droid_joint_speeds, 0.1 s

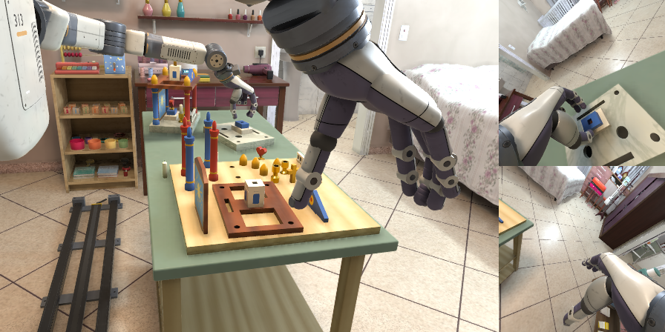R joints 5 110 -2 116 -89 51 -149, 484 -419 287, 0 0 -100, 100 0 0, 96, tips 15 -12 123, 21 106 124, 4 106 125, -13 107 122, -28 104 102. L joints 66 66 -73 64 71 -46 21, 635 583 89, 1 0 -100, -95 -31 -1, 45, tips 15 -17 124, 23 -76 125, 6 -77 125, -10 -40 66, -22 -39 60. Torso joints 671. Base. Camera 294 -704 439, 26 89 -38, 96 -26 5

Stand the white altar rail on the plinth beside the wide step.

[-0.01, 0.00, 0.01, 0.00, 0.00, 0.00, 0.00, 0.00, 0.000, 0.000, 0.000, 0.000, 0.000, 0.000, 0.000, 0.000, 0.000, 0.000, 0.000, 0.000, 0.000, 0.000, 0.000, 0.01, -0.02, -0.01, 0.08, -0.09, -0.03, 0.13, 0.55, -0.002, -0.025, 0.000, 0.000, 0.020, 0.000, 0.000, 0.030, -0.001, 0.000, 0.000, 0.000, 0.000, 0.000, 0.000, 0.000, 0.000, 0.000, 0.00]
